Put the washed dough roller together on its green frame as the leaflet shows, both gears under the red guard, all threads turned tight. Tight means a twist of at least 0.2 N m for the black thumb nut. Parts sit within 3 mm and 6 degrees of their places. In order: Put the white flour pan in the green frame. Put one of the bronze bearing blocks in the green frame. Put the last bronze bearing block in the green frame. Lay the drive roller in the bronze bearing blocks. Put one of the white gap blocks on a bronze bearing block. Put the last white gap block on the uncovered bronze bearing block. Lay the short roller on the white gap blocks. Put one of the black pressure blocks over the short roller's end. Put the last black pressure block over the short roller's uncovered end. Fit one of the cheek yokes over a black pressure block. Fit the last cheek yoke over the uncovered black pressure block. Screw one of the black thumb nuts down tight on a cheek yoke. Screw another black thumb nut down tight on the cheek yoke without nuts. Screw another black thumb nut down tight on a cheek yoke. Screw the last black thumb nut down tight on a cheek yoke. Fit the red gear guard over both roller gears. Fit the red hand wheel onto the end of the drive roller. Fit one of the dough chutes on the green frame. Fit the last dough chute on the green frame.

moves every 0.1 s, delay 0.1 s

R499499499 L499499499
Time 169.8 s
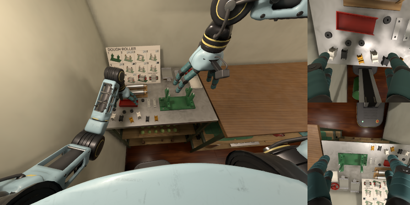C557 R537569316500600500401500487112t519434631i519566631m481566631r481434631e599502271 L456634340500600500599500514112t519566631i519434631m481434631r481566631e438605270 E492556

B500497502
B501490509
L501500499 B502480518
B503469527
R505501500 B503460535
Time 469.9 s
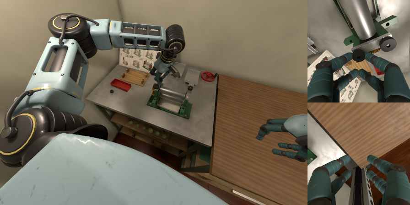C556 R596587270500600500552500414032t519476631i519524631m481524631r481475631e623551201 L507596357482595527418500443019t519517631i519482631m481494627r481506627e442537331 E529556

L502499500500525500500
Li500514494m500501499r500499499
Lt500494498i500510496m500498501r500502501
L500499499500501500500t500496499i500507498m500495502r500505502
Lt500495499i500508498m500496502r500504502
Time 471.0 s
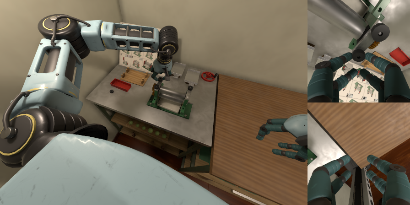C556 R596587270500600500552500414032t519476631i519524631m481524631r481475631e622551201 L508596358492595532402500478023t519519632i519480631m481490629r481510628e437537330 E529556

L498498499500488500500t500505500i500495500m500490502r500509502
L497497498500479500500t500503499i500498500m500491502r500509502
L495497497500460500500t500500499m500492502r500508502
L493497495500442500500
L493498494500429500500t500499500r500503501e529499503
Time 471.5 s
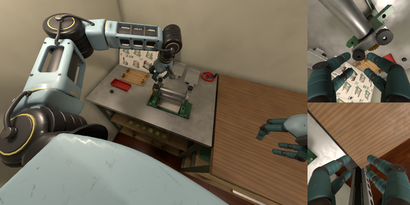C556 R596587270500600500552500414032t519476631i519524631m481524631r481475631e623551201 L507596357484595528413499451031t519524631i519476631m481479631r481520630e440537331 E529556

L494498492501424500500e527499502
L496499491501422500500m500499500
L497499490501421501500r500501500
L499499491500421501500
L501499491500421500500
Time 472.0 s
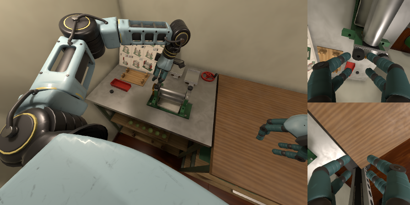C556 R596587270500600500552500414032t519476631i519524631m481524631r481475631e622551201 L505595354468595500499500400030t519523631i519476631m481477631r481523631e449537332 E529556

L503499492500421500500
L504500492500421500500e491505501
L505500494500421500500e484502500
L506499495500420500500
L507499497500420500500
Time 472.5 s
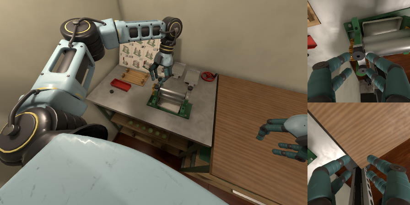C556 R596587270500600500552500414032t519476631i519524631m481524631r481475631e622551201 L507596350485595472588500452030t519523631i519476631m481477631r481523631e447540332 E529556

L507499499499420500500
L507499501499421500500
L507499503499421499500e465497492
L506499504499421499500
L505499505499420499500
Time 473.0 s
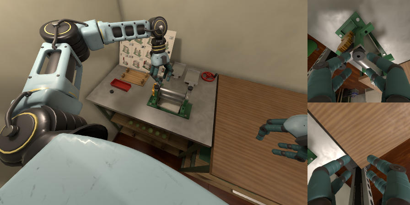C556 R596588270500600500551500414032t519476631i519524631m481524631r481475631e622551201 L511596350515595472588500547030t519523631i519476631m481477631r481523631e435540330 E529556

L503499506499420499500
L502499507500420499500
L500499507500421499500e487487492
L499499507500421499500
L497500506500421499500
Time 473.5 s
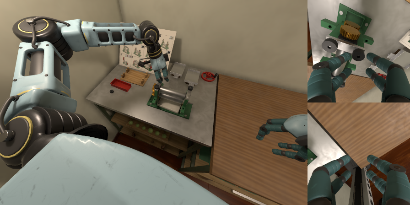C556 R596587270500600500552500414032t519476631i519524631m481524631r481475631e623551201 L513596354532595501499499600030t519523631i519476631m481477631r481523631e424537326 E529556

L496501506500420499500
L494502505500420499500e523483504
L493502504500424499500e529484505
L494500502501444499500
L496500501
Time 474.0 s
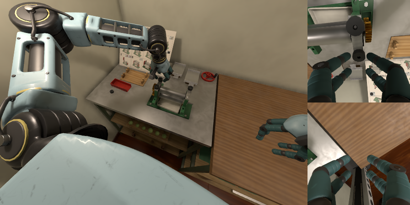C556 R596588270500600500552500414032t519476631i519524631m481524631r481475631e622551201 L511596357512595529408500538030t519523631i519476631m481477631r481523631e429531327 E529556

hold
hold
L499500499500499500500
hold
hold
L499499499500501500500t500495500i500506500m500505500r500495500
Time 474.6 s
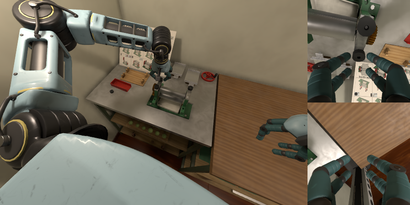C556 R596587270500600500552500414032t519476631i519524631m481524631r481475631e622551201 L510596358506595532402500520030t519523631i519476631m481477631r481523631e432529327 E529556

L499499499500502500500
L499499499500505500500t500495500r500495500
L500499499500509500500t500501500i500505500m500504500r500495500
L501499498500516500500t500488495i500519492m500517493r500483493
L502500498500525500500t500476488i500536479m500533481r500467481
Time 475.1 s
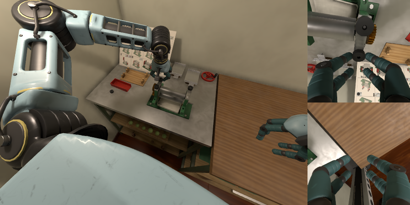C556 R596587270500600500552500414032t519476631i519524631m481524631r481475631e622551201 L510596358508595531404500526023t519520631i519481632m481483631r481517631e432529327 E529556

L503500496500542500500t500470484i500542471m500537474r500463474
L504499495499559500500t500473486i500539474m500525482r500475482
L504499493500572500500t500473487i500538476m500524484r500476484e481515497
L503499492500578499500t500474488m500523485r500477485e486514498
L502499491500580499500t500475488i500537477
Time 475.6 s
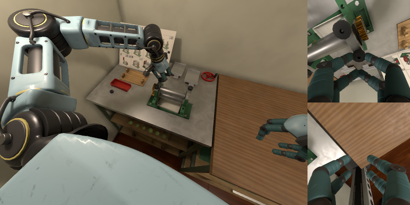C557 R596587270500600500552500414032t519476631i519524631m481524631r481475631e622551200 L512597356523595521433500575018t519517630i519484631m481495626r481505626e426534326 E529556

L500499490500580499500i500536478m500522486r500478486
L498499490500580499500t500476489i500535479m500521487r500479487
L497499490500580499500t500477489m500520487r500480487
L495499491500581499500t500477490i500534481m500520488r500480488
L493499492500581499500t500478490i500533481m500519488r500481488e533504511
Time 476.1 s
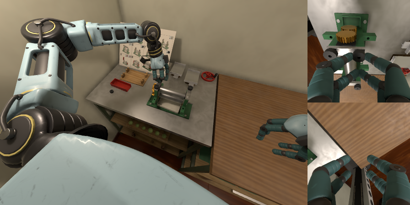C556 R596587270500600500552500414032t519476631i519524631m481524631r481475631e622551201 L513597352528595486545500589018t519517630i519483631m481495626r481505626e426539327 E529556

L492499494500581499500m500519489
L491499495500580499500t500478491i500532482m500518489r500482489
L491499497500580500500t500479491
L491499499500580500500
L491499501500581500500i500531483m500517490r500483490e534498503
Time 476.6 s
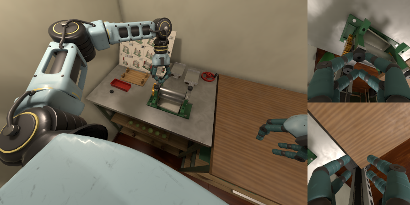C556 R596588270500600500552500414032t519476631i519524631m481524631r481475631e622551201 L509597350500595468600500500018t519517630i519483631m481495626r481505626e439541331 E529556

L491499503500581500500e527496501
L493499504500580500500e522494500
L494499506500580501500
L496499507500580501500t500480492i500530484m500516491r500484491
L497499507500581500500
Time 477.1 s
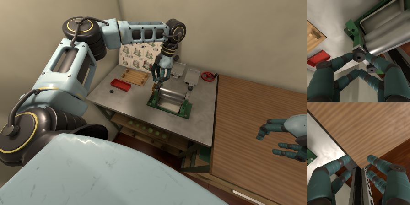C557 R596587270500600500552500414032t519476631i519524631m481524631r481475631e622551201 L506597352473595482555500416018t519517630i519483631m481495626r481505626e449539332 E529556

L499499507500581500500
L501499507500581500500m500515491r500485491e485493498
L503499507500580500500t500481493i500529485m500515492
L505499506500579500500t500482492m500514492r500486492
L505499504500574500500t500482493i500528486
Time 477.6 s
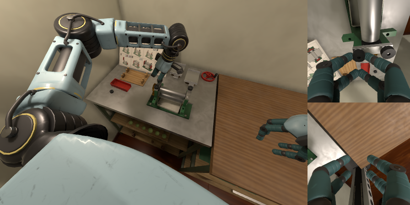C556 R596587270500600500552500414032t519476631i519524631m481524631r481475631e622551201 L506597356474595519441500419018t519517630i519483631m481495626r481505626e446537331 E529556

L505499502501565500500t500483493i500527487m500513493r500488493
L504499501501545500500m500512493
L502499500500525500500t500484494i500526488m500512494r500489494
Lm500511494
hold
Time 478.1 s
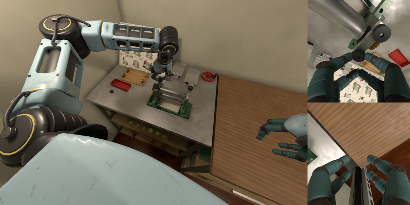C556 R596587270500600500552500414032t519476631i519524631m481524631r481475631e623551201 L508596358492594532403500475018t519517630i519483631m481494626r481505627e437537330 E529556

L499499499500501500500i500525488
Lt500485494m500510495r500490495
hold
Lt500488496i500519492m500508496r500492496
Lt500496499i500507498m500503499r500497499
L499499499500498500500t500501500i500499500m500499500r500501500
L499499499500496500500t500503500i500497500m500497500r500503500
L499499499500494500500t500505500i500496500m500495500r500505500
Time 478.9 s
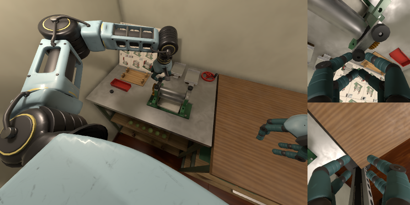C556 R596587270500600500552500414032t519476631i519524631m481524631r481475631e622551201 L508596358492595532403500477022t519519631i519481631m481493627r481507627e436537330 E529556

L498499498500488500500
L497498498500479500500t500501500m500493501r500507501
L495497497500460500500t499500500m500491503r500509503e519495502
L494497496500443500500m500491503r500509503
L494497494500430500500m500492503r500508503
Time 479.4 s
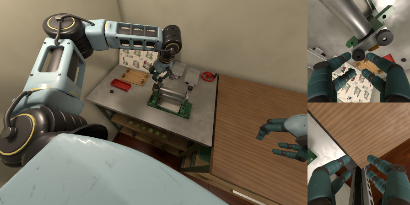C556 R596587270500600500552500414032t519476631i519524631m481524631r481475631e622551201 L507596357484595528414500450029t519522631i519477631m481484629r481516629e440537331 E529556

L495498492500424500500
L496499491501422500500t500501500r500504501
L497499490500421501500m500498500
L498499490500421501500e512505501
L500499491500421500500m500499500e505504501
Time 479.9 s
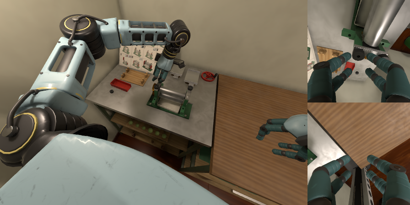C556 R596587270500600500552500414032t519476631i519524631m481524631r481475631e622551201 L505595354468595500500500400029t518523631i519477631m481478631r481523631e449538332 E529556

L502500492500421500500e498504501
L504500492500421500500
L506499494500421500500
L506499495500421501500
L507499497500421500500
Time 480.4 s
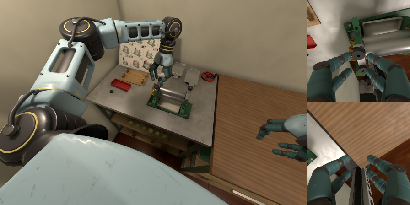C556 R596587270500600500552500414032t519476631i519524631m481524631r481475631e622551201 L507595350485595472588500453030t518523631i519477631m481477631r481523631e447540332 E529556

L507499499499421500500e468501496
L507499501499421500500e467497494
L507499503499421500500
L506499504499421499500
L505499505500421499500
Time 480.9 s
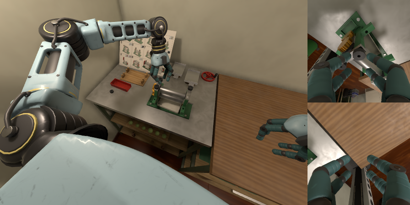C556 R596587270500600500552500414032t519476631i519524631m481524631r481475631e622551201 L511596351517595474583500556030t518523631i519477631m481477631r481523631e435539330 E529556

L504499506500421499500
L502499506500421499500e479489490
L501499507500421499500
L499499507499421499500
L497500507500421499500
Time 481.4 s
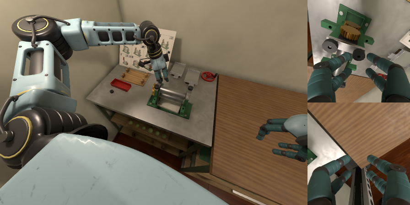C556 R596587270500600500552500414032t519476631i519524631m481524631r481475631e623551201 L513596354531595504489499599030t518523631i519477631m481477631r481523631e424537326 E529556

L496501506500421499500
L494502505500421499500e521483503
L493502504501425499500e527483504
L494500503501444499500
hold
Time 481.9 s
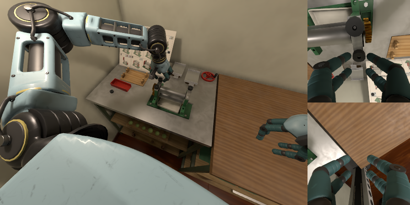C556 R596587270500600500552500414032t519476631i519524631m481524631r481475631e622551201 L511597357512595529408500540030t518523631i519477631m481477631r481523631e429531326 E529556

hold
hold
hold
hold
L499500499500501500500t501496500i500506500m500504500r500495500
L500500499500502500500
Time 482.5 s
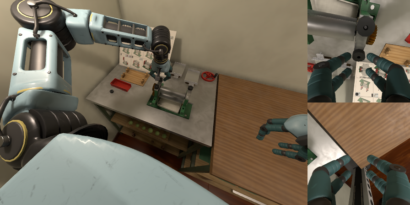C556 R596587270500600500552500414032t519476631i519524631m481524631r481475631e623551201 L510596358507595532402500522030t518523631i519477631m481477631r481523631e432529327 E529556

L500500499500505500500t500496500i500506500m500504500r500495500
L500500498500509500500t500496500i500501499m500504500r500495500
L500500498500516500500t500495498i500510496m500508497r500491497
L501500498500525500500t500482492i500529485m500526487r500474487
L503500497500542500500t500473485i500542472m500538475r500462474
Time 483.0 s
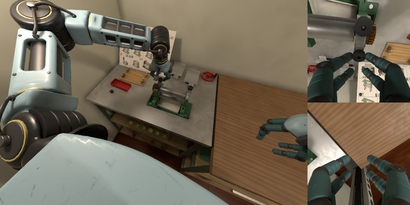C556 R596587270500600500552500414032t519476631i519524631m481524631r481475631e622551201 L510596358509595531404500528022t519519631i519481631m481482631r481517631e431530327 E529556

L504499495500559500500t500473485i500542470
L504499493500572500500t500474487i500541473m500526483r500474482e481514497
L504499492501578499500t500475488i500540475m500524484r500476484e488514499
L502499491501580499500t500476488i500539475m500523485e494513501
L500499490501580499500t500476489i500538477r500477485e504514505
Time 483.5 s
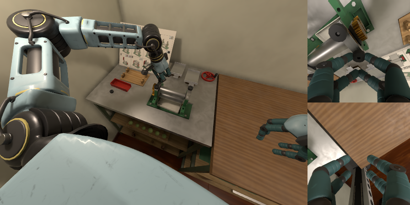C557 R596587270500600500552500414032t519476631i519524631m481524631r481475631e622551200 L513597355528595515452500588017t519517629i519484631m481495626r481504626e424534325 E529556

L499499490500580499500t500477490i500537478m500522487r500478486e514511508
L497499490500580499500t500478490i500536479m500521487r500479486
L495499491499581499500i500535480m500520488r500480487
L494499492500581499500t499479491i500534481m500519489r500481488
L492499494500581499500t499480491i500533482m500518489r500482489
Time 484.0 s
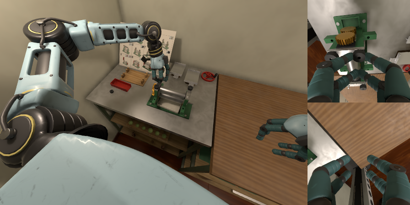C556 R596587270500600500552500414032t519476631i519524631m481524631r481475631e622551201 L512597352528595485547500588017t519517630i519484631m481495626r481505626e429539328 E529556

L491499495500581499500i500532483m500517490r500483490e539502509
L491499497500580499500t500481492e539500507
L491499499500580500500i500531483m500516490r500484490e538499505
L491499500500580500500i500531484m500516491e533498503
L492499502500581500500r500484491e528496501
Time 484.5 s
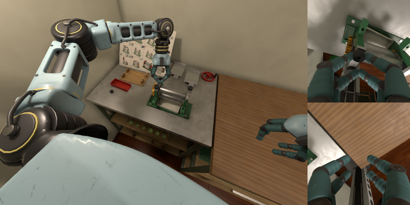C557 R596587270500600500552500414032t519476631i519524631m481524631r481475631e622551201 L508597350496595468599500487017t519517630i519484631m481494626r481505627e443540332 E529556

L493499504500581500500m500515491
L494499505500581500500
L495499506500580500500
L497499507500580500500t500482493i500530484m500515492r500485491
L499499507501580500500
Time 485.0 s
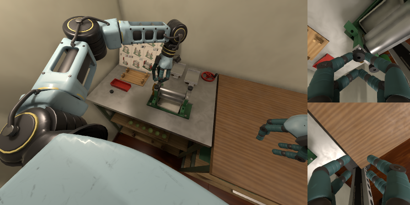C557 R596587270500600500552500414032t519476631i519524631m481524631r481475631e622551200 L505597352471595486544499410018t519517630i519483631m481494627r481505627e450539332 E529556

L501499507501581500500e486492498
L503499506501581500500
L504499506500580500500t500484493i500529485m500513492r500486492
L505499504500575501500t500484494i500528486m500513493r500487493
L505499503500566500500m500512493
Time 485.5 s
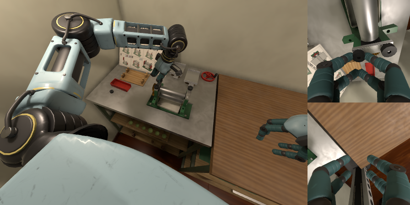C556 R596587270500600500552500414032t519476631i519524631m481524631r481475631e622551201 L506597356477595522432500427018t519517630i519483631m481494627r481505627e444537331 E529556

L503499501501546500500
hold
Lt499485494i500527487m500512494r500488493
Lm500511494
Lr500489494
